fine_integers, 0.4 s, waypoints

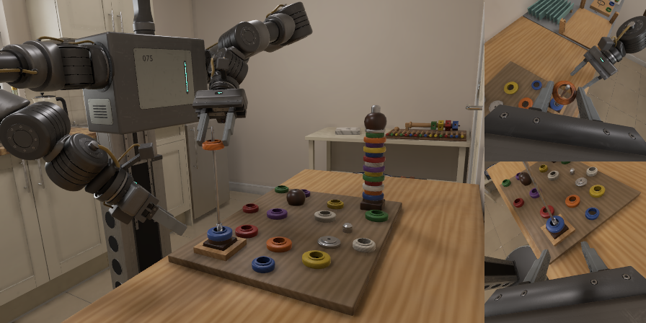R 470 -303 118, 25 67 -69, 94 -34 0, 60. L 486 -187 264, 31 -65 -70, -90 -43 0, 44. Camera 989 -715 379, -61 76 -22, 78 62 -5
47000,-30252,11778,-20838,-14550,-8857,6029,48594,-18723,26443,21640,-13741,9165,4410

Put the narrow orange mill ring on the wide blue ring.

47006,-30231,11784,-20839,-14553,-8854,6029,48549,-18653,14388,21649,-13722,9178,3485
